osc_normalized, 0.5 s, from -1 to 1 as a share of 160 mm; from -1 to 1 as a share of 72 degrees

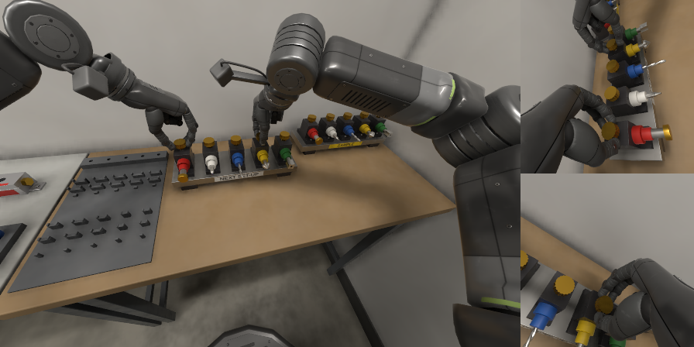R 579 -135 108, 0 0 -100, 100 -9 0, 19, tips 15 30 124, 24 63 125, 6 63 125, -10 42 56, -22 42 51. L 580 62 109, 0 0 -100, -39 92 0, 19, tips 15 -30 124, 23 -64 125, 6 -64 125, -10 -43 56, -22 -41 51. Base. Head -15 31. Camera 218 -22 362, 66 -22 -72, -24 -97 7

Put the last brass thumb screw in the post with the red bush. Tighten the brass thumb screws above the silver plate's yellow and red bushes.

[0.001, 0.003, -0.002, 0.000, 0.000, -0.112, 0.57, -0.003, -0.061, 0.014, 0.004, 0.038, 0.003, 0.001, 0.035, 0.006, 0.001, -0.008, 0.001, 0.000, 0.000, 0.000, 0.001, -0.002, 0.001, 0.000, 0.003, -0.112, 0.55, 0.000, 0.041, 0.011, 0.005, -0.034, 0.011, -0.007, -0.028, 0.006, 0.001, 0.008, 0.001, 0.000, 0.000, 0.000, 0.000, 0.000, 0.000, 0.000, 0.000]
